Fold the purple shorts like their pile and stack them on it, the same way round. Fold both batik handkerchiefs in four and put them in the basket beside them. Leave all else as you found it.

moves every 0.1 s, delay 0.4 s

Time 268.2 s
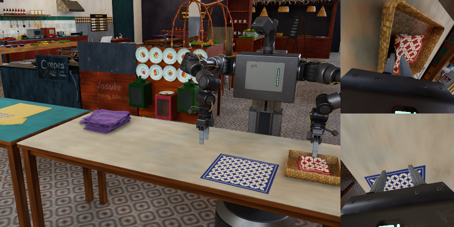C516 R543645615500600500544500590059e528556671 L677660604476582448466443425019e737572603

L497481496510500495500e508479506
L496481494509500496505e510484506
L495482493509500496500e505485505
L493482492510500495506
L491484492510500495500
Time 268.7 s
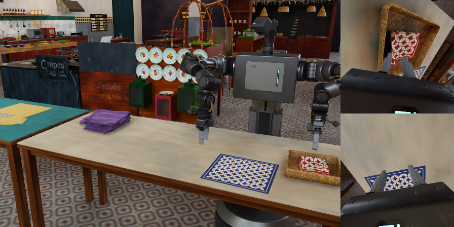C516 R542645615500600500544500590059e528556671 L676649604481589458463454419028e733554603

L490485492510500495505
L489487491510501495500
L488489490510501496504
L486490489509501496500
L485492489508500496500
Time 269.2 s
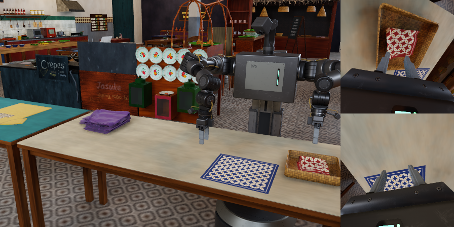C516 R542645615500600500544500590059e528556671 L672641600489596475460472413044e732546605

L487494491507500497500
L491496494505500498500
L496498497
L499499499500500500503
hold
